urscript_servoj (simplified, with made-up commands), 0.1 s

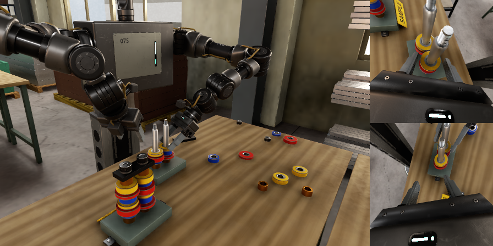R joints 112 49 -123 123 -45 30 -135, 383 -208 185, -31 49 -82, 84 54 1, 61. L joints 83 22 -110 118 -26 -3 -109, 361 -49 102, -19 -71 -67, -97 26 0, 64. Torso joints 756. Base. Camera 1010 -574 518, -67 64 -37, 68 73 2
right: servoj([1.9596, 0.8547, -2.1458, 2.1427, -0.7827, 0.5317, -2.3600])
right: rq_move(113)
left: servoj([1.4473, 0.3911, -1.9117, 2.0634, -0.4604, -0.0584, -1.9021])
left: rq_move(107)
set_torso([0.756])
set_base([0.000, 0.000, 0.0000])

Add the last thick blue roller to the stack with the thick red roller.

right: servoj([1.9188, 0.7540, -2.1098, 2.0673, -0.7572, 0.5377, -2.3261])
left: servoj([1.4794, 0.4868, -1.9077, 2.1020, -0.4719, -0.0132, -1.9137])
